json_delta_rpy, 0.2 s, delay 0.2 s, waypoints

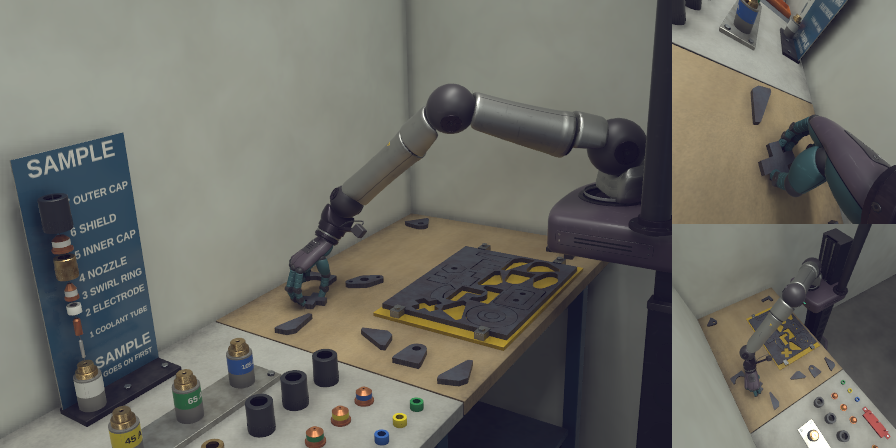R 631 325 18, 0 1 -100, 42 91 1, 35, tips 15 22 124, 23 71 125, 7 72 125, -10 40 62, -21 39 56. Base. Camera -361 1495 723, 58 -75 -33, -80 -59 -6

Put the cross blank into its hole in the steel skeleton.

{"arm": {"position": {"x": -52.1, "y": -13.7, "z": 40.0}, "rotation": {"roll": -0.1, "pitch": 0.0, "yaw": -9.4}, "grip": 0.21, "thumb": {"thumb_x": 2.7, "thumb_y": 28.2, "thumb_z": -8.7}, "index": {"index_x": -0.9, "index_y": -15.1, "index_z": -3.8}, "middle": {"middle_x": -1.0, "middle_y": -14.8, "middle_z": -4.7}, "ring": {"ring_x": 0.0, "ring_y": 0.0, "ring_z": -3.9}, "little": {"little_x": 0.0, "little_y": 0.6, "little_z": -3.3}}, "base": {"forward": -0.5, "left": 0.6, "turn_left": 0.0}}
